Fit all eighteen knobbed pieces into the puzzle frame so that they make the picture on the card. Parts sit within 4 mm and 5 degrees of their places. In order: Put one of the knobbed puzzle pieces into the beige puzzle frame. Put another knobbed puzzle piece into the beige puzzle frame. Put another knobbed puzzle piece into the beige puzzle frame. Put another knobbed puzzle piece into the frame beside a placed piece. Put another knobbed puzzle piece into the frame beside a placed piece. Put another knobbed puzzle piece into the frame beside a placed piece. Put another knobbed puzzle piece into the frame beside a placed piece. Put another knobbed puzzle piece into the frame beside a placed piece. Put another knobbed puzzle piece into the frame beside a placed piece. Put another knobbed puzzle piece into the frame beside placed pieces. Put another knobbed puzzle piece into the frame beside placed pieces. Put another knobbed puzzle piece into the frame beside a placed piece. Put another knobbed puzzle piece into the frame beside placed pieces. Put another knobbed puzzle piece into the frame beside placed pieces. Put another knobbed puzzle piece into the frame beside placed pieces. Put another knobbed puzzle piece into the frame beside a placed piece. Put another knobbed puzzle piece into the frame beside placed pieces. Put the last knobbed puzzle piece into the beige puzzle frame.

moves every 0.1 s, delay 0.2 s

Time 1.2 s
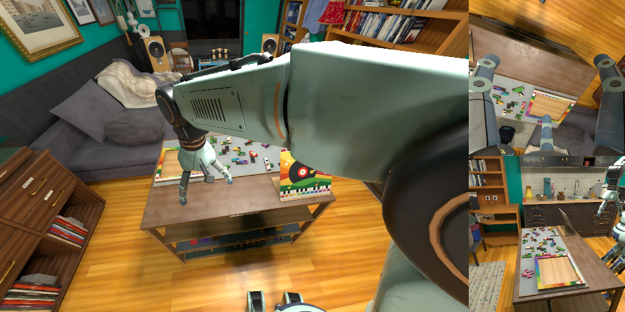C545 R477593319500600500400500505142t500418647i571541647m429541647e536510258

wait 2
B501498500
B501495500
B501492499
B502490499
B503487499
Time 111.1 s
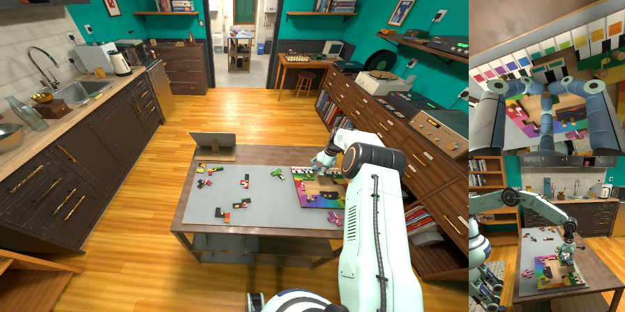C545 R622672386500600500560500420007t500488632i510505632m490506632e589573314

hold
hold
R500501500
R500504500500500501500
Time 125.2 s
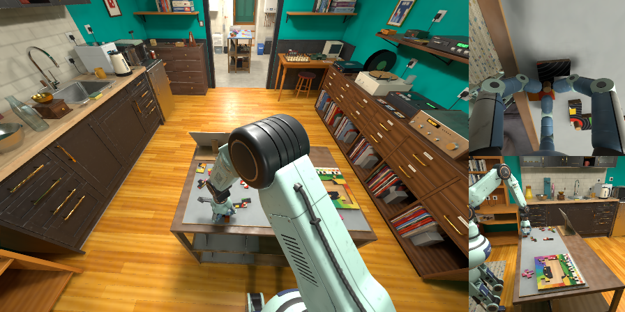C545 R487680330500600500561500579017t500484632i515509632m486508632e514542296

Ri496498500m504497500
Rt500504500i496498500m504497500
R500498500t500502500m500499500
R500488500t500501499i498499499m503498498
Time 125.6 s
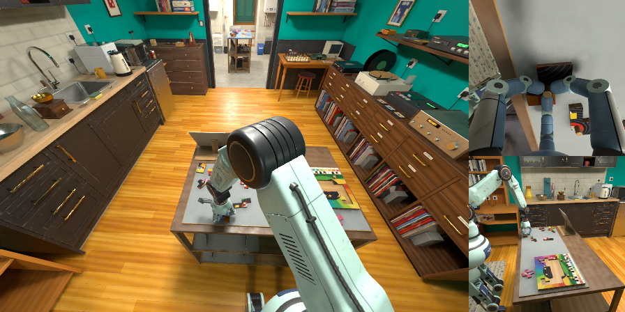C545 R487681331500600500561500579010t500488633i512507632m489506633e514542297

R503477500t500506495i492495493m509495492
R518470504t500508494i490494491m512493490
R535470508t500507495m511494492
R548476512t500507495
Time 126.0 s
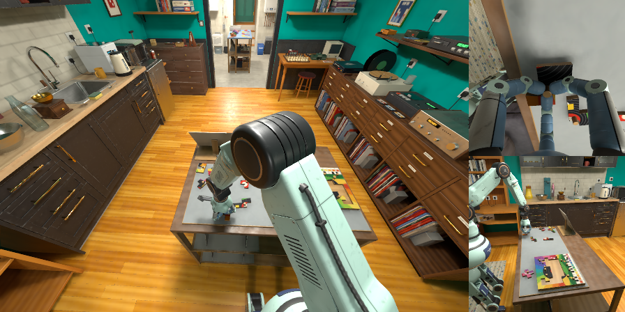C545 R490672331500600500561500579007t500489632i511506631m490506631e518536293

R554482514500500500500t500508495i489494492m512493491
R557487514t500509493i487493490m513492489
R558490515t500510493m514492489
R558492514
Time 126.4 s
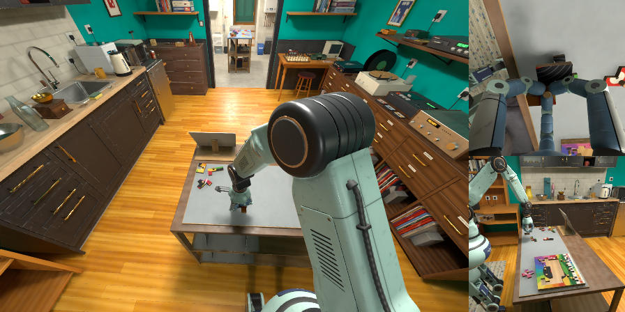C545 R513664337499600501561500579007t500489631i511506631m491505631e533528292

R557493514
R558495515
R558496516
R559496515
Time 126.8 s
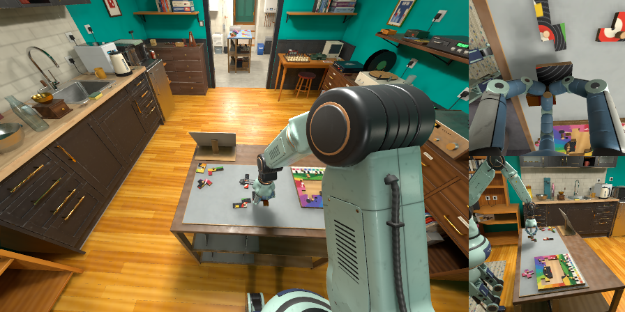C545 R538661343499600500561500579007t500489631i511506631m491506631e546526293

R558497514
R558498515
R559499515
R558500515
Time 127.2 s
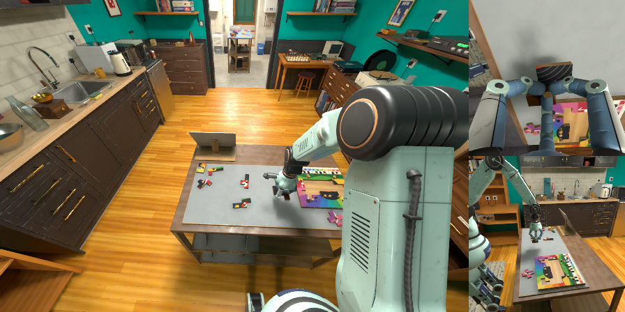C545 R564659349499600500561500579007t500489631i511506631m491506631e559528294

R558501515
R558502515
R559502515t500508494i488493491m512493491
R559502515t500509494i487493490m513492490
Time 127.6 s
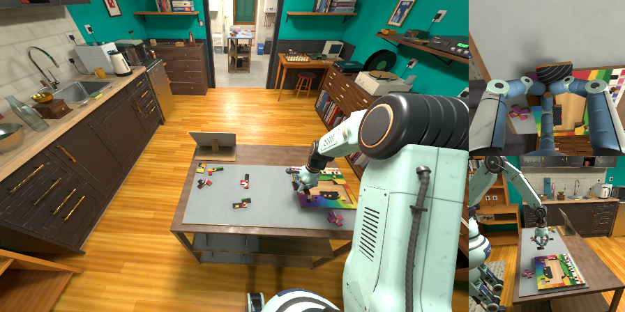C545 R590660355499600500561500579007t500489631i511506631m491506631e572533297

R558503515t500508494i488494491m512493491
R557505515t500509494i487493490m513492490
R558506515t500510493m514492489
R558508515
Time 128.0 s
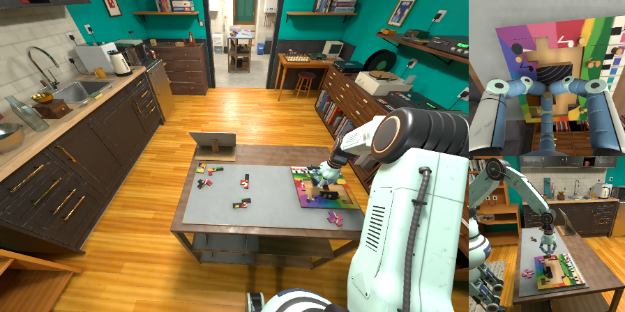C545 R616661361499600500561500579007t500489631i511506631m491506632e585543301

R554511514i486492489
R546515512
R536519510
R521521506
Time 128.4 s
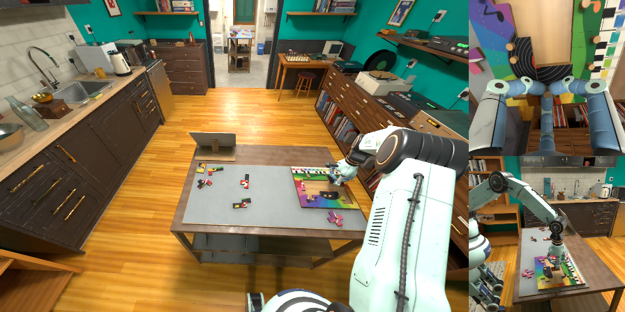C545 R639666366499600500561501579007t500489631i511506631m491506632e597558304

R506520502
R500513500t500508495i488494491m512493491
Rt500506496i490495493m509494493
hold
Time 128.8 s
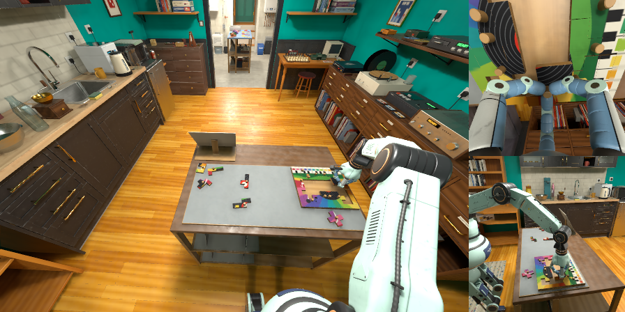C545 R645674367500600500561500579007t500489631i511506631m491506632e601567306

hold
R499501500500500499500
R499503500500501499500
R499505500501501498500
